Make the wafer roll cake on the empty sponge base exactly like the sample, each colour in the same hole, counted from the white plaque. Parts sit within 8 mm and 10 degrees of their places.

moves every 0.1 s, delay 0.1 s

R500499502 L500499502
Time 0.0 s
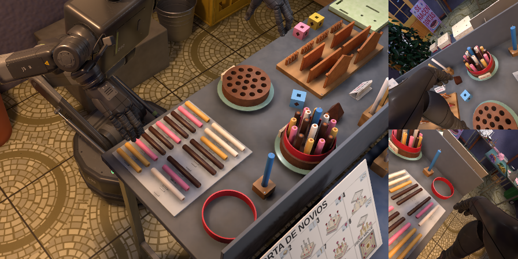C552 R453720427500600500582500443096t515488623i521606624m504606625r487607622l472604602e359698449 L551700501500600501418500557096t515512623i521394624m504394625r487393622l472396602e534691584

B502499494
B508495479
B515491461
B520487447
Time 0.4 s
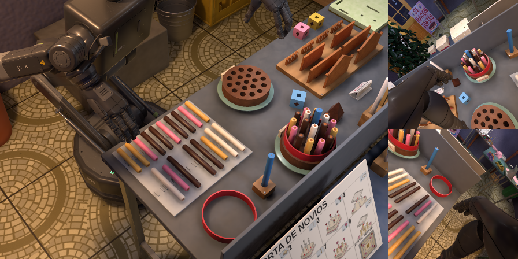C552 R449719425500600500580500440096t515488623i521606624m504606625r487607622l472604602e357698449 L550700495500600500420500560096t515512623i521394624m504394625r487393622l472396602e535691580

B521486442
R499499499 B520487446
L498497503 B515490460
R499496505 B508495479
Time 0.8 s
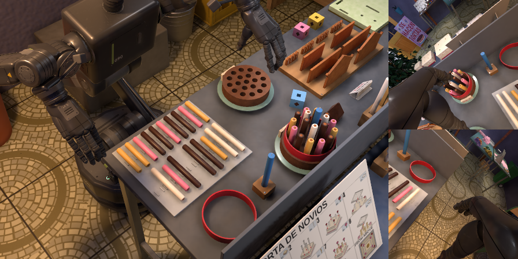C552 R430720411500600501570501428096t515488623i521606624m504606625r487607622l472604602e343698450 L541701464501600501431499572096t515512623i521394624m504394625r487393622l472396602e539691553

hold
hold
hold
hold
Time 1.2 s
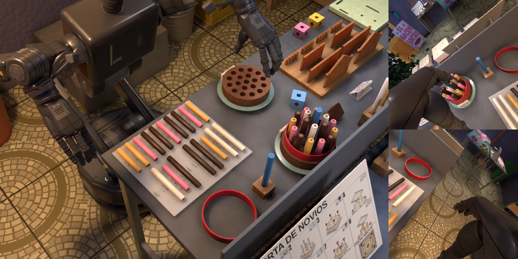C552 R427719411500600500568500427096t515488623i521606624m504606625r487607622l472604602e340698451 L539700462501600501432500574096t515512623i521394624m504394625r487393622l472396602e540690547

hold
hold
hold
hold
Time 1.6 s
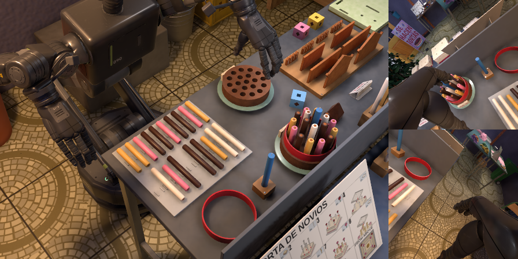C552 R427720410500600501568501427096t515488623i521606624m504606625r487607622l472604602e340698451 L539700461501600501432500574096t515512623i521394624m504394625r487393622l472396602e539691546

hold
hold
hold
hold
Ri501500500m501500500r500484501l500495502
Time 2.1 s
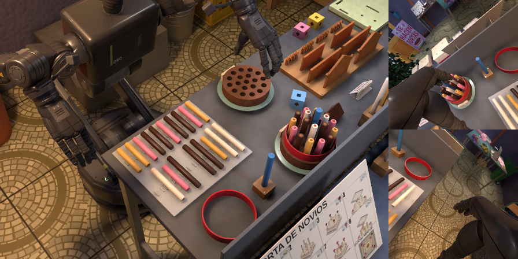C552 R427720410500600500568500427096t515488623i521606624m504606625r487607622l472604602e340698451 L539700461501600501432500574096t515512623i521394624m504394625r487393622l472396602e539691546

Ri502500500r500456492l502471507
Rm502500500r502437465l506442491
Ri502500500r503451448l507441464
Rr502477457l505466455
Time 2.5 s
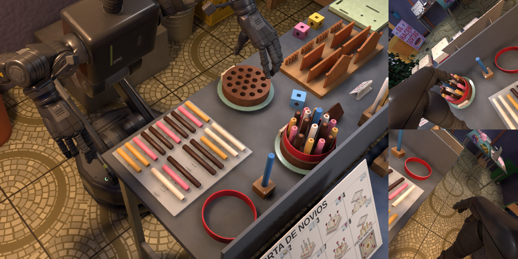C552 R427720410500600500568500427096t515488623i523605624m505606625r488550602l475559604e340698451 L539700461501600501432500574096t515512623i521394624m504394625r487393622l472396602e539691546

Rl501492467
Rl500501486
Rr500500498
R499499501r500501496l501500497
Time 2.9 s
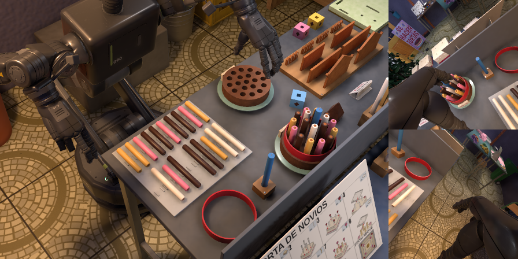C552 R427720410500600500568500427096t515488623i524605624m506606625r490539570l478539562e340698451 L539700461501600501432500574096t515512623i521394624m504394625r487393622l472396602e539691546

R497500497500501499500
R493502491501503497500r500500498l500500499
R488505485502505494500r500500499e492518498
R485509480502507493500e490524497
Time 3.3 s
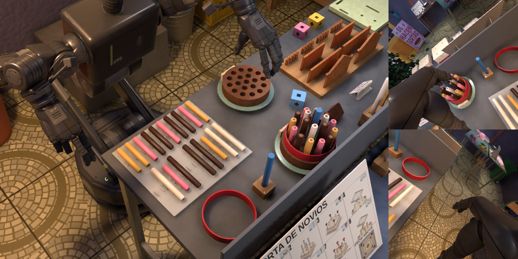C552 R425721408502600501566499425096t515488623i524605624m506606625r490540567l479539560e339700451 L539700461500600501432500574096t515512623i521394624m504394625r487393622l472396602e539691546

R484513476503508491500e490530495
R485518472504508490500e492536492
R487525469505508490500e495543489
R494532469505507490500e501549485
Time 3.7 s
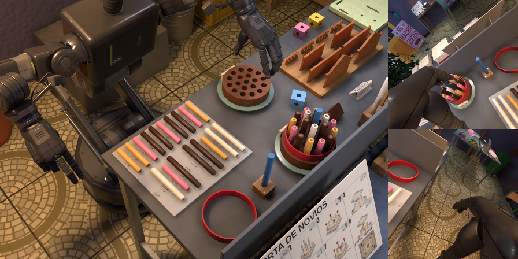C552 R420727398515599505558495419096t515488623i524605624m506606625r490540566l478539560e335711449 L539700461501600501432500574096t515512623i521394624m504394625r487393622l472396602e539690546

R503538470506507490500e507551482
R516542472506504491500e516553478
R529543476506502492500e525550476
R544543482505499494500e535547473
